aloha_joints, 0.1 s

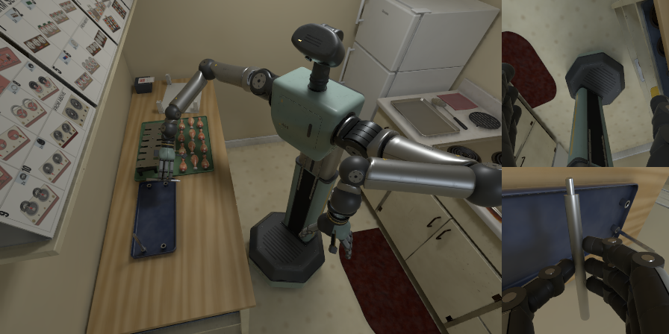R joints 40 83 -64 100 -25 13 37, 559 -398 147, 55 48 -68, 16 74 65, 7, tips 0 -19 144, 23 6 146, 0 6 146, -23 6 146. L joints 156 67 -140 138 -84 24 -90, 354 340 332, 0 0 -100, 48 -88 -1, 126, tips 0 76 145, 23 -74 147, 0 -74 147, -23 -74 147. Torso joints 868. Base. Camera 800 462 1106, -46 -49 -74, -74 67 1
[2.723, 1.174, -2.442, 2.404, -1.460, 0.420, -1.568, 1.00, 0.000, 0.076, 0.145, 0.023, -0.074, 0.147, 0.000, -0.074, 0.147, -0.023, -0.074, 0.147, 0.692, 1.451, -1.116, 1.743, -0.442, 0.222, 0.640, 0.06, 0.000, -0.019, 0.144, 0.023, 0.006, 0.146, 0.000, 0.006, 0.146, -0.023, 0.006, 0.146, 0.868, 0.000, 0.000, 0.000]

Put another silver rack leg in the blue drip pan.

[2.721, 1.175, -2.443, 2.405, -1.459, 0.417, -1.568, 1.00, 0.000, 0.076, 0.145, 0.023, -0.074, 0.147, 0.000, -0.074, 0.147, -0.023, -0.074, 0.147, 0.688, 1.416, -1.194, 1.750, -0.231, 0.210, 0.912, 0.00, 0.000, -0.012, 0.141, 0.023, 0.002, 0.144, 0.000, 0.003, 0.144, -0.023, 0.002, 0.144, 0.869, 0.000, 0.000, 0.000]
